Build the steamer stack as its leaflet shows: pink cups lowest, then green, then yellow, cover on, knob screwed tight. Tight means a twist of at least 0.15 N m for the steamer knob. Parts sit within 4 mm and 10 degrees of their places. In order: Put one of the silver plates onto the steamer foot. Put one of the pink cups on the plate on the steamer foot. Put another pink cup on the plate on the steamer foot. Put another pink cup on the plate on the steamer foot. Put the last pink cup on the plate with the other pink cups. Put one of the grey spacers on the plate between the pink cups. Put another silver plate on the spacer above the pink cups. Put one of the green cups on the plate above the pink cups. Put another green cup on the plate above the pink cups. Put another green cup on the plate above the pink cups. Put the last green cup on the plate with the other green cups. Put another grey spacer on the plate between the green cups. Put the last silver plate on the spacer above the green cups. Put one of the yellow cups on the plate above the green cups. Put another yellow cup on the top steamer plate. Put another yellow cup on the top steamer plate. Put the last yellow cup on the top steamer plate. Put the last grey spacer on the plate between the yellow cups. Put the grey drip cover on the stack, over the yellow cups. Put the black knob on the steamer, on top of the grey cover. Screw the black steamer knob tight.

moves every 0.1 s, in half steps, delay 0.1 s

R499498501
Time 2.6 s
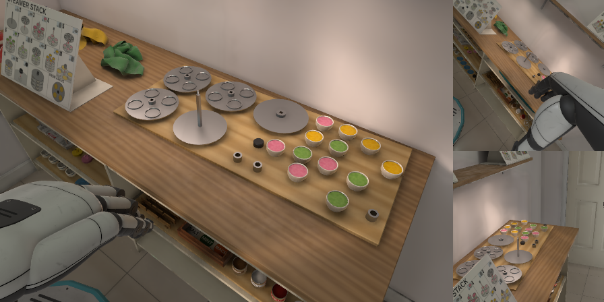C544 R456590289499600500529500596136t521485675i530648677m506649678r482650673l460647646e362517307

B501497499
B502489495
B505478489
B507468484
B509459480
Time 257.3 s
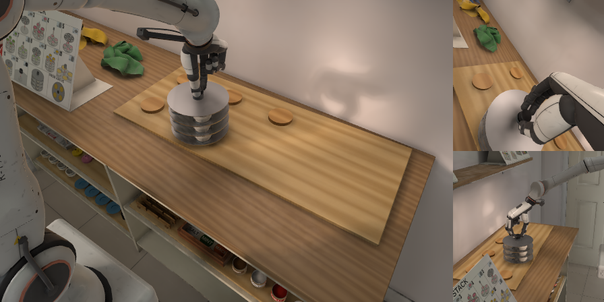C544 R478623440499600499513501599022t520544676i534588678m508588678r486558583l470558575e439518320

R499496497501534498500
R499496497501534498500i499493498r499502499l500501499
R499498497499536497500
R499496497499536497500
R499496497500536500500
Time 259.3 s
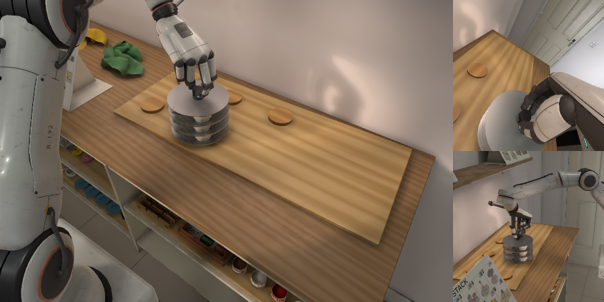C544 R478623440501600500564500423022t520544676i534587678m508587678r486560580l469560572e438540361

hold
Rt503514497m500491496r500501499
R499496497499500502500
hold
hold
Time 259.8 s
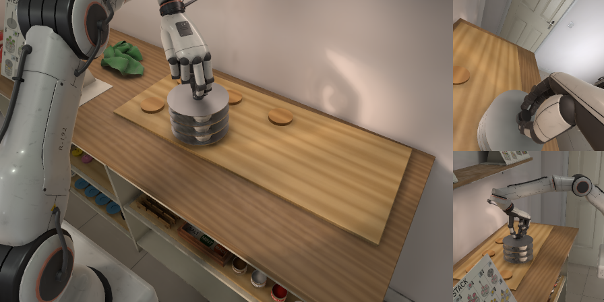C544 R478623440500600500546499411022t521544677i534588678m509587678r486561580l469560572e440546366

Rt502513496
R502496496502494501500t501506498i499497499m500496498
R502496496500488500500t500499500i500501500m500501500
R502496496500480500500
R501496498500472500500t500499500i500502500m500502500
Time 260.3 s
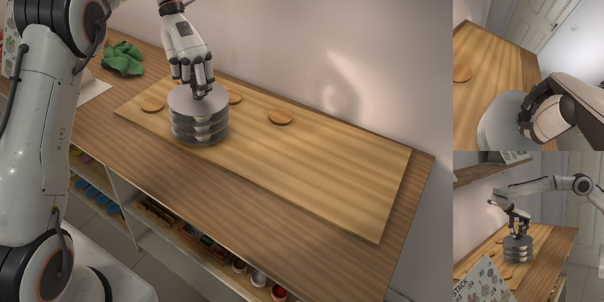C544 R478623440500600499551500414025t521542677i534589678m508588678r486561579l469560572e440545365

R500496496500458500500t500498500i500502500m500502500
R499498497500442500500t500497500i500503500m500503500
R500496496501426498500t500495500i500504500m500506500r500499502l500500503
R500496496501414498500t500497500i500504500m500505500r500497509l501497507
R498496495503408499500r500498506l500498505
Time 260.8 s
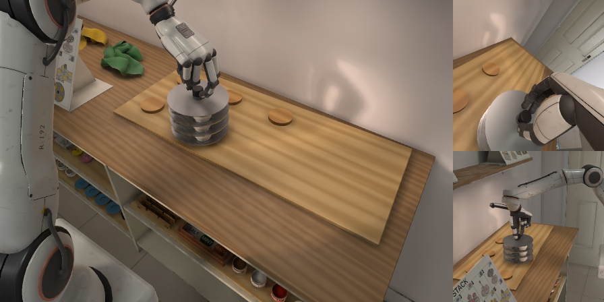C544 R479623440500600499592500461036t521537677i534594678m508595678r486559583l469558576e434531350

R500496496503408499500l501498507
R500496496503406499500r500498505l501499506
R500496496503404499500t501501500l501498504
R500496496503414499500r500498504l501500502
R501496494503428499500r500500503l501500501
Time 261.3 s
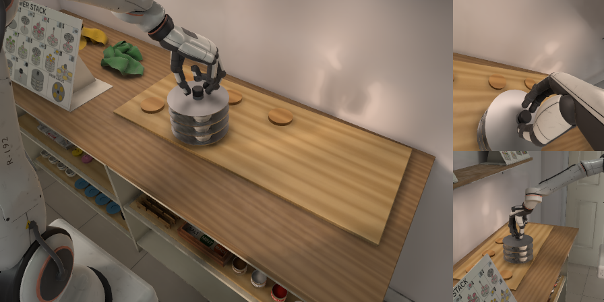C544 R478623440500600499592501539036t521538677i534595678m508596678r486556591l469555583e434520330

R500498496502438501500r500501502
R500498496502444501500r500501502
R502498496502450501500
R504496497504458502500
R504498497503464504500
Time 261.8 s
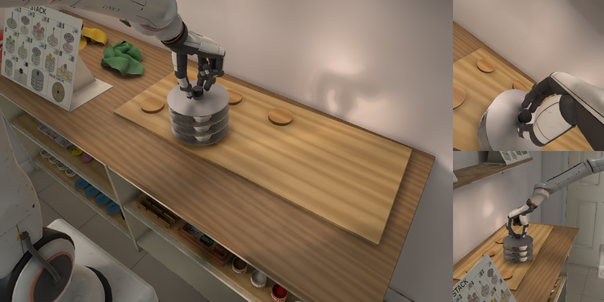C544 R478623440501600499554501584036t521538677i534595678m508596678r486557594l470556584e435517319

R502498496501466503500
R502498496502466501500
R502498496502464501500
R502498496501464503500
R503498499501464503500
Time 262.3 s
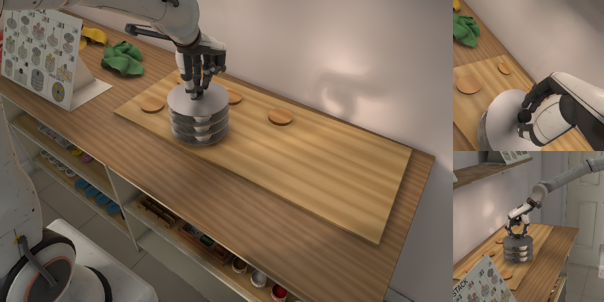C544 R478623440501600499523501597036t521538677i534595678m508596678r486557594l470556584e437517319

R503498499501462503500
R501498498501462503500
R501498498501462503500
R501500498501458503500
R501498498501448503500
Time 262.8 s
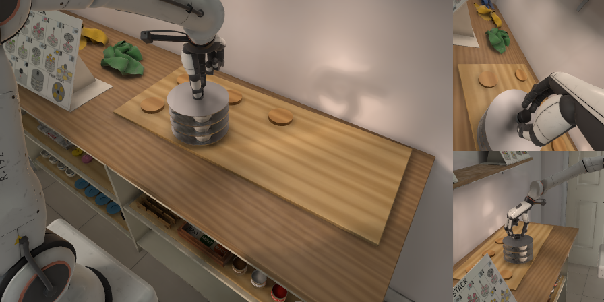C544 R478623440501600500485500599036t521538677i534595678m508596678r486557594l470556584e442519324

R501498498499440502500
R501500498499436502500
R501500498499424502500
R501498498498414504500
R501500498496418503500
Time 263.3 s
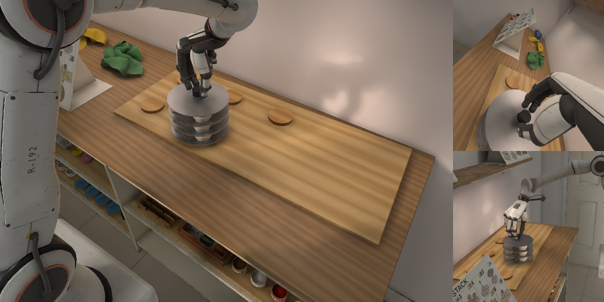C544 R478622440502600501426500567036t521538677i534595678m508596678r486557594l470556584e453527338

R501502498496432503500
R499500497496458503500
R501498498496486503500
hold
hold
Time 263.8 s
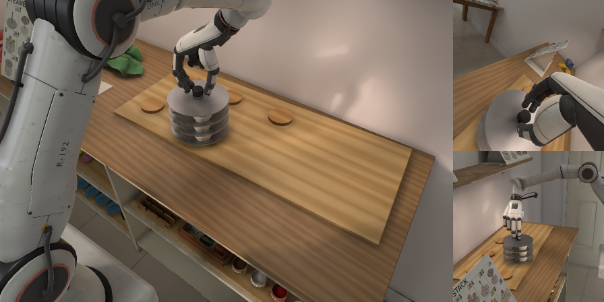C544 R479623440500600500408500539036t521538677i534595678m508596678r486557594l470556584e458534347

Rt500502500i500499500m500498500
R500500496499502502500t500505500i500495500m500494500
R500500496499506502500t500505500
R500500496500510500500t500505500i500495500m500494500
R499498497501514498500t500501500i500495500m500494500
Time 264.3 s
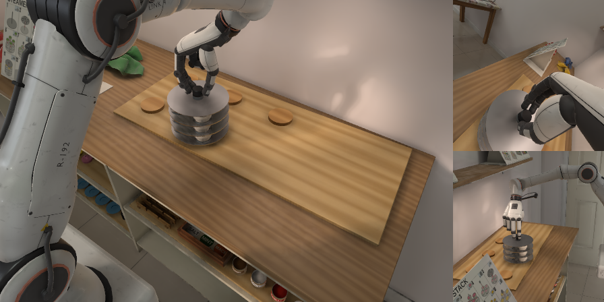C544 R479623440500600499410500543026t521543677i534590678m508590678r486557594l470556584e458534346

R499496497500518500500t500499500i499495500m500499500
R499498497500522500500t500505498i499499499m500498498
R502498496502534501500t501512497i499498499m500496497r500501497l500500497
R502498496503550499500t502517496i499495498m500493497r500500496l501500496
R499496497503566499500i499493498r500500496
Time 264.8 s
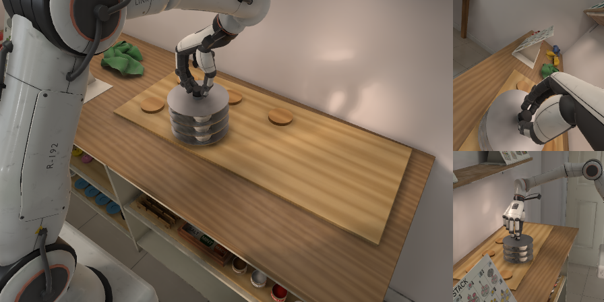C544 R479623440499600499426500568023t521545676i534589678m509589678r486557591l470556582e454528339

R496496498501576498500m500492497r500500496l501501496
R496496498501576498500t501514496r500500496
R499496497504566497500r500500496l500501497
R499496497504556497500r499501496l500501497
R497496496502554496500
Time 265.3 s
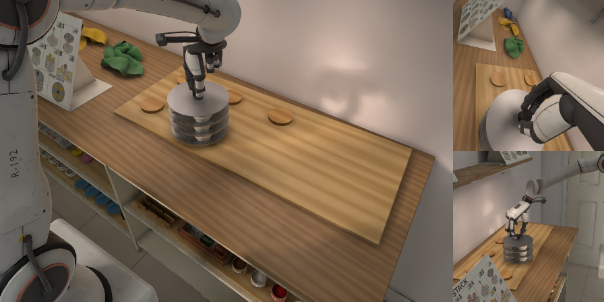C544 R478623440499600499483501599022t522545676i534589678m509588678r486557585l470557577e443520325

R499496497502550496500r500501496l500501497
R499496497502542496500
R499496497501536498500r500501497l500501497
R499496497501534498500
R499496497499534497500r499502499l500501499
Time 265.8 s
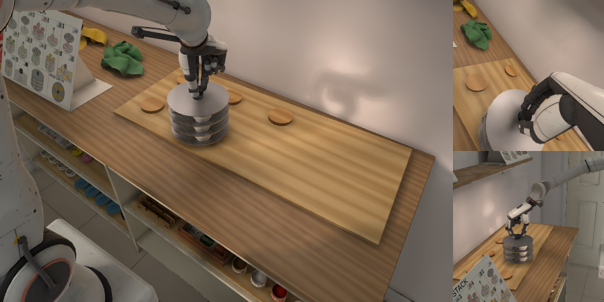C544 R478623440499600500523501597022t522545676i534589678m509588678r486558580l469559573e438517320

R499496497499536497500
R499496497501536498500
R499496497501536498500r500502499
R501496498498538499500
R501496498498538499500
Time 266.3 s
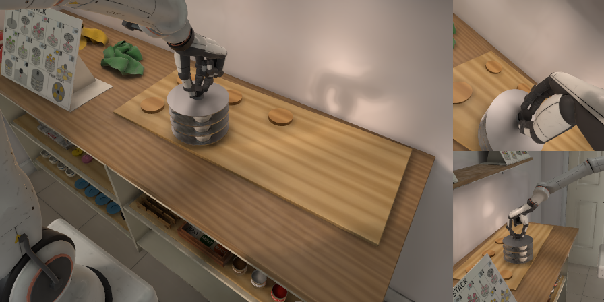C544 R478623440499600500552501585022t522545676i534589678m509589678r486561580l469560572e436517319

R501496498499538497500
R501496498501540498500
R501496498500554500500
R501496498498572499500
R501496498499582497500
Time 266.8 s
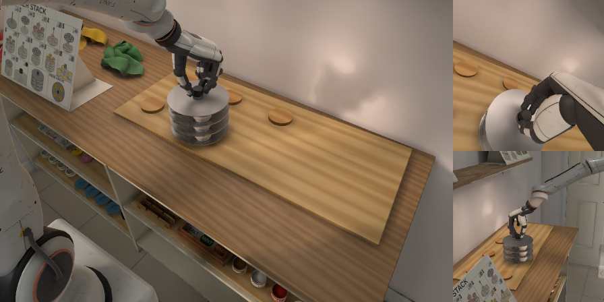C544 R478623440499600500588501547023t522545676i534589678m509588678r486561579l469560572e434519326

R501496498499588497500
R501496498498594499500
R501496498497594501500
R502496496497594501500
R502496496496594503500
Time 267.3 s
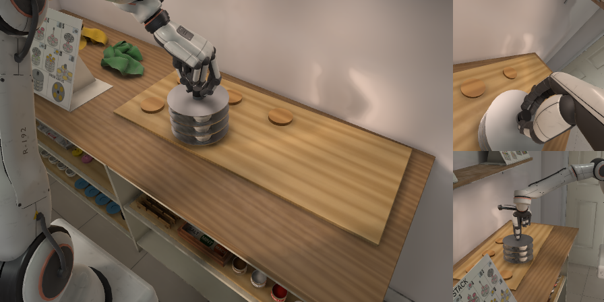C544 R478623440501600501593500462023t522544677i534588678m509588678r486561579l469560572e434529348

R502496496496592503500
R502498496498580504500
R500498496499570502500
R500498496499544502500
R500498496498518504500
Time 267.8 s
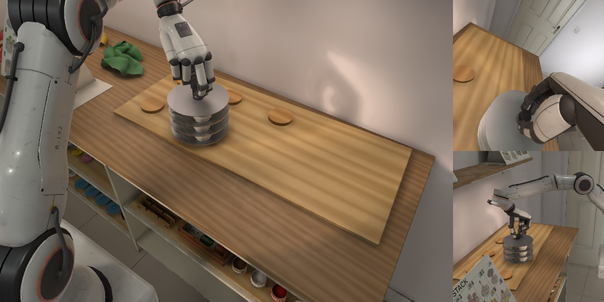C544 R479623440502600500547499412023t521544677i534588678m509588678r486561579l469560572e440545366

hold
hold
R500496496501494503500t500514496i499495498m500495498
R500496496501486503500t500506498i500498499m500498499
R498496495500480500500t500499500i500501500m500501500
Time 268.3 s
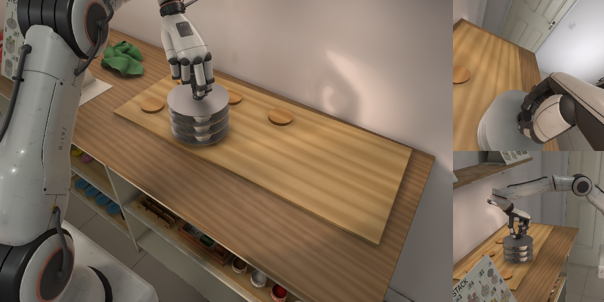C544 R479623440500600500550500413023t522543677i534588677m509588678r486561579l469560572e440545365

R498496495500472500500t500499500
R499496497499456502500t500499500i500502500m500502500
R499498497499440502500t499499500i500502500m500502500
R500498496500424500500t499497500i500504500m500504500
R498498495502414501500t499496500i500504500m500505500r500497504l501497504
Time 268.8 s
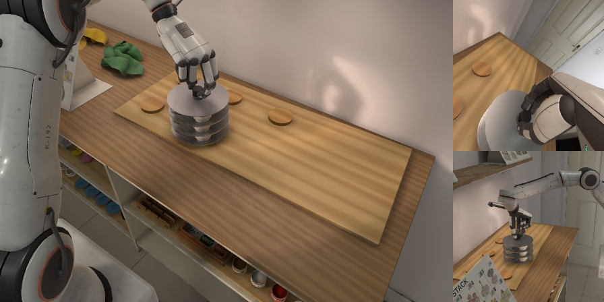C544 R479623440500600499584499445030t522540677i534591678m509591678r486561579l469560572e435534355

R498498495502408501500r500495506l500498504
R498498495500406500500t500499500i500502500r500499507l501498508
R497498496500404500500r500499504l501499505
R498498495502406501500r500500503
R498498495504412500500r500500503l500500502
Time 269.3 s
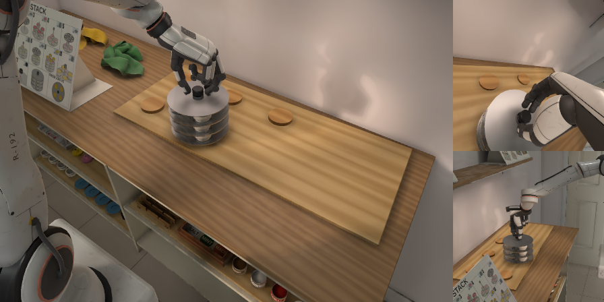C544 R478623440500600498597501522036t521537677i534595678m509595678r486558587l470556580e434522335

R500496496504426500500r500500503l500500502
R500496496504440502500r500500503l500500502
R500498496501444503500r500500503l501500502
R500500496502450501500r500500503l501500502
R502498496504458502500
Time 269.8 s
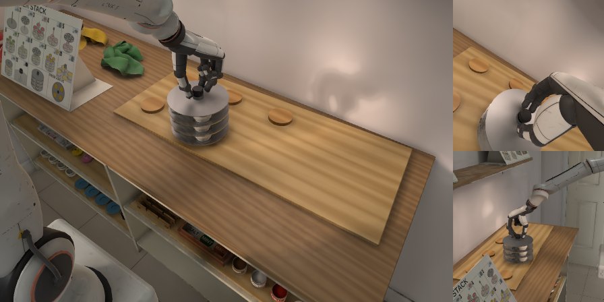C544 R478623440500600498561501579036t521537677i534595678m509595678r486557593l470556584e435517320

R500498496504462502500l500499501
R502498496502464501500
R501498498501464503500
R501498498501464503500
R501498498502464501500
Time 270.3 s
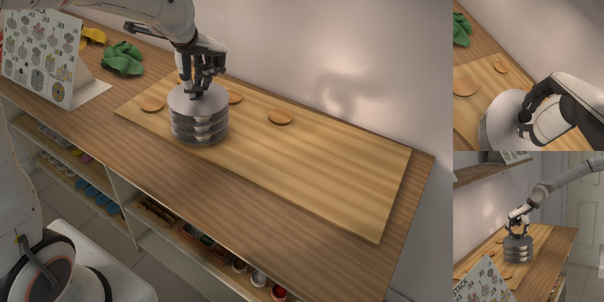C544 R478623440500600498534501594036t521537677i534595678m509595678r486557594l470555585e436517319

R501498498502464501500
R504498497501462503500
R503498499501462503500
R503498499503462504500
R501500498501460503500
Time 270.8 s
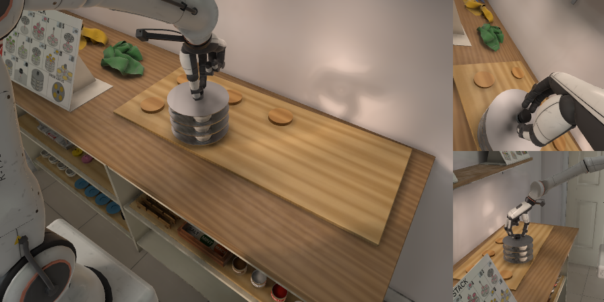C544 R478623440501600499495501600036t521537677i534595678m509595678r486557594l470555585e441519323

R501498498502450501500
R501498498501442503500
R503498499501436503500
R503500499499426502500
R501500498499414502500
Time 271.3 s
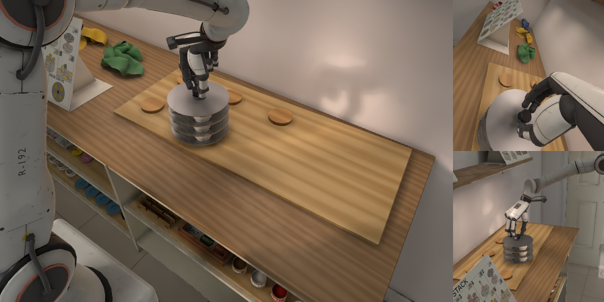C544 R478623440501600500441501581036t521537677i534595678m509595678r486557594l470555585e450524333

R503500499498416504500
R503500499498428504500
R501500498498452504500
hold
hold
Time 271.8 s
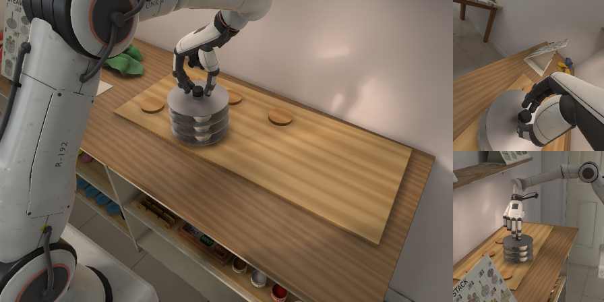C544 R479623440500600500408500539036t521537677i534595678m509595678r486557594l470555585e458534346

R501498498497500501500
hold
Rt500501500i500501500m500499500
R498498499502502501500t500506500i500496500m500495500
R500498500502506501500
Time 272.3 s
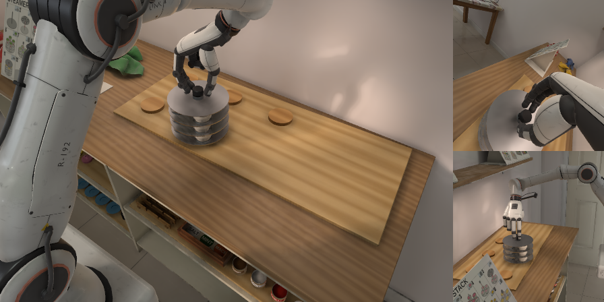C544 R479623440500600500408500539034t521539677i534595678m509593678r486557594l470555585e458534347

R501498498500510500500t500506500m500495500
R499498497500512500500t500500499i499496501m500495500
R498498499500516500500t500499500m500499500
R499498497501520498500i500495500
R500498496503532499500i500493500
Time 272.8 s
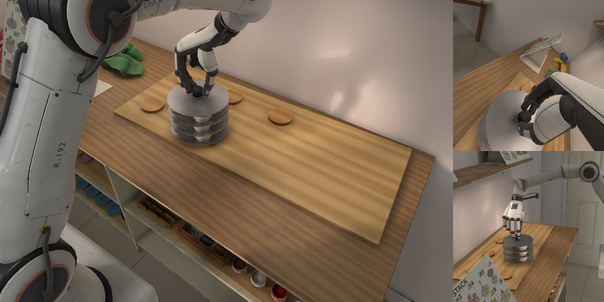C544 R478623440500600499413500549027t521541677i533589679m509589678r486557594l470555585e457533345

R500498496502546501500t501505499i500497499m500497499
R501498498502562501500t501511497i499495498m500494498r500500497l501501497
R501498498501576498500t501516496i498493497m500491497r500500496l501501496
R499496497502578496500r500500496
R499494497504570497500r500500496l501501496
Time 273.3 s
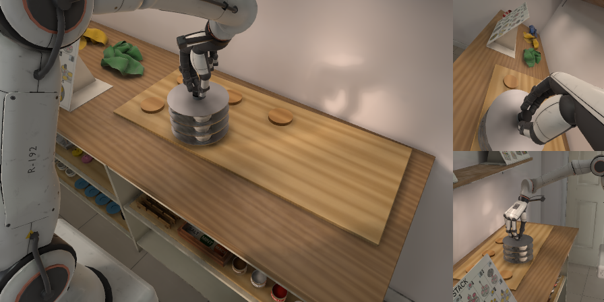C544 R478624440499600498459501591023t521543677i534586678m509587678r486557590l470556581e447522330

R499496497504558497500r500500496
R499496497502552496500r500501496l501501497
R499496497502550496500r500501496l500501497
R499496497501544498500
R499496497501538498500m499493497r499501496l500501497
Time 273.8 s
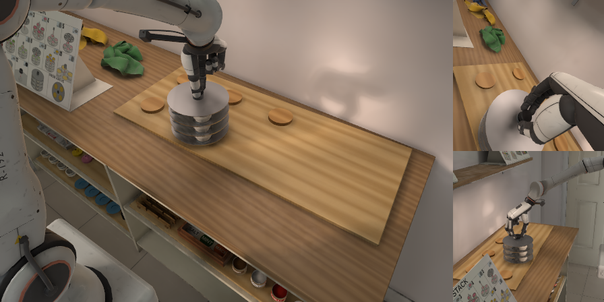C544 R478623440499600499508501600023t521543677i533586678m509588678r486558584l470558576e440518322

R499496497501536498500
R499496497499536497500r499501497l500501497
R499496497499536497500
R499496497501536498500r500502498l500501499
R499496497501536498500
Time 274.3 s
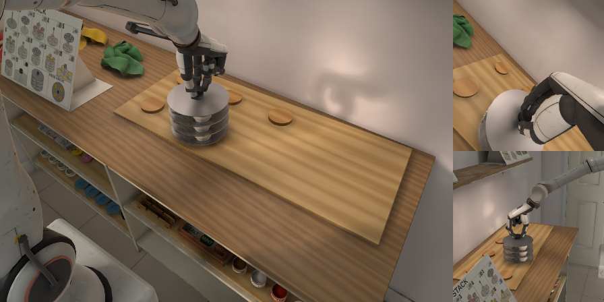C544 R478624440499600500542501591022t521543677i533586678m509588678r486559580l469559572e436517319

R500496496499536497500
R499496497499536497500
R499496497499536497500
R499496497498538499500
R499496497498552499500
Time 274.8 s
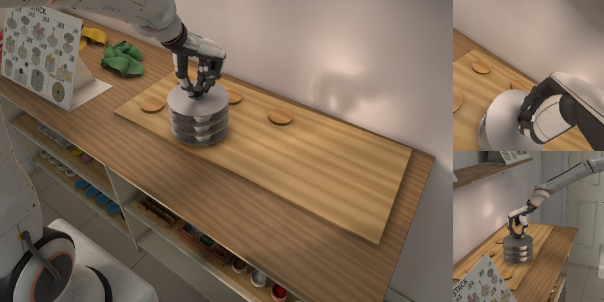C544 R478624440499600500571501571022t521544676i533587678m509588678r486560579l469560572e434517321

R501496498499570497500
R501494498499582497500
R501494498498588499500
R499496497498592499500
R499496497498594499500
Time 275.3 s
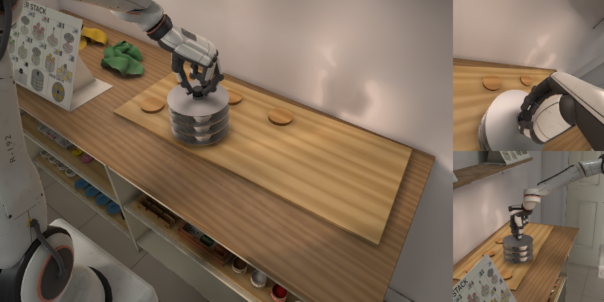C544 R478624440499600501600501501023t521544677i534587678m509588678r486560579l469560572e433523337

R499496497497594501500
R501496498496594503500
R501496498496590503500
R499496497497584501500
R499496497499572502500
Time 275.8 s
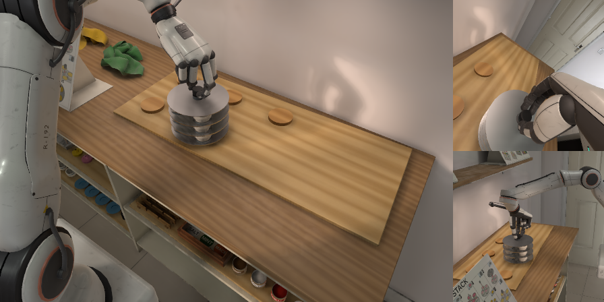C544 R479623440501600501565500424023t521543677i534587678m509588678r486560579l469560572e438540361

R499496497498550504500
R499496497498522504500t500513496m500492497r499501500
hold
hold
R497496496500494500500t500510497i499494498m500494497
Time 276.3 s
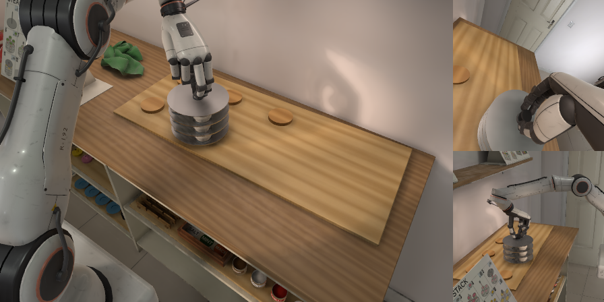C544 R479623440500600500546500411023t521544676i534587678m509588678r485561580l469560573e441546366

R497496496500486500500t500503499i500498499m500498499
R497494496500480500500t500499500i500501500m500501500
R499494497500472500500i500501500m500502500
R499496497500456500500t499498500i500502500m500502500
R500496496500440500500t499498500i500502500m500502500
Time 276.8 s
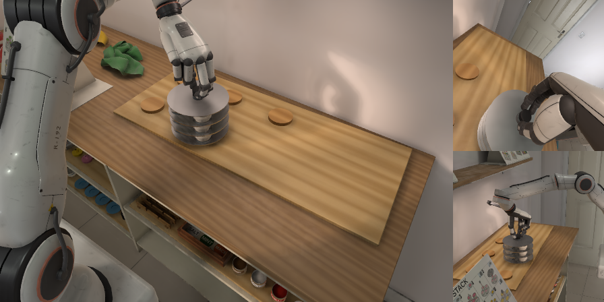C544 R478623441500600499566500425027t522542676i534589679m509590678r485561580l469560573e438540361

R500496496500426500500t499495500i499507500m500505500r500499502l500499502
R499496497500414500500t500497500i500506500r500500505l500500504
R497498496503410499500i500503500r500499506l500498505
R500498496503406499500r501495506l501497508
R500496496503404499500r501496506l502496505
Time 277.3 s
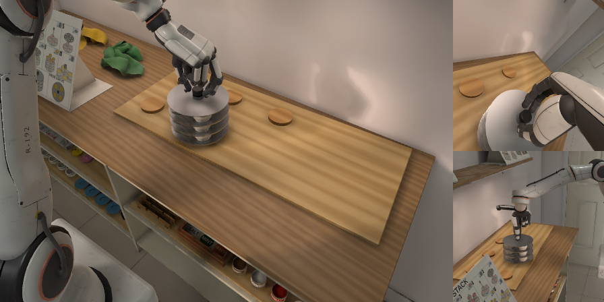C544 R478623440500600499600500495036t521538676i534595679m509595678r486558586l469557579e434525340

R500496496503404499500r500499507l501498504
R499496493503410499500l501500502
R501496494502428501500l500500502
R500498496502440501500
R499500497504446502500l500500501
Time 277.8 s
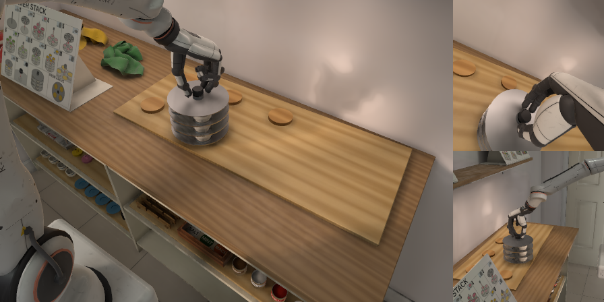C544 R478623440500600498575501566036t521538676i534595679m509595678r486557593l469555584e434518323

R502498496504450502500
R504496497502458501500
R502498496502464501500
R502500496502466501500
R502498496502464501500
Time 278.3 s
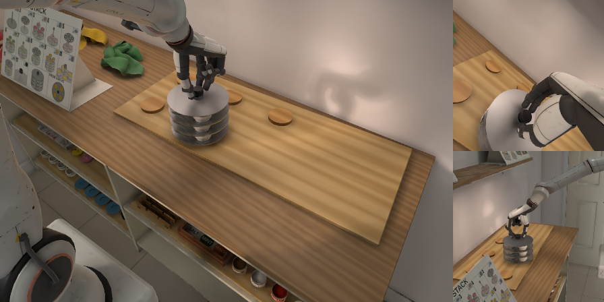C544 R478623440500600499543501590036t521538676i534595679m509595678r486557593l469556584e436517319

R502498496501464503500
R501498498501464503500
R501498498501464503500
R501500498502464501500
R501500498502462501500
